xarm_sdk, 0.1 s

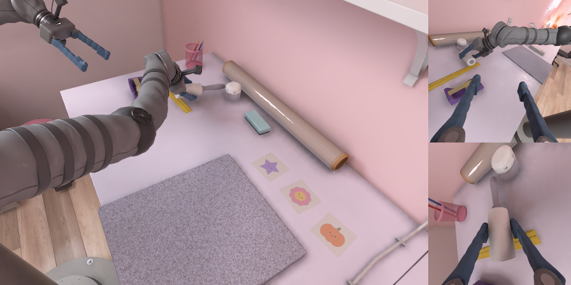R 804 -25 51, 66 8 -75, -47 -73 -49, 49. L 570 175 211, 16 -87 -47, -96 -24 13, 92. Camera 152 -559 652, 58 36 -73, 57 -82 5
right.set_servo_cartesian([804.3, -24.9, 51.3, -146.7, -26.6, -48.9])
right.set_gripper_position(336)
left.set_servo_cartesian([569.7, 175.4, 210.8, 164.8, -60.5, -62.5])
left.set_gripper_position(627)

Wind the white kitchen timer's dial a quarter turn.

right.set_servo_cartesian([831.1, -33.5, 48.1, -144.2, -25.8, -49.9])
right.set_gripper_position(223)
left.set_servo_cartesian([569.6, 175.4, 210.9, 164.8, -60.6, -62.5])
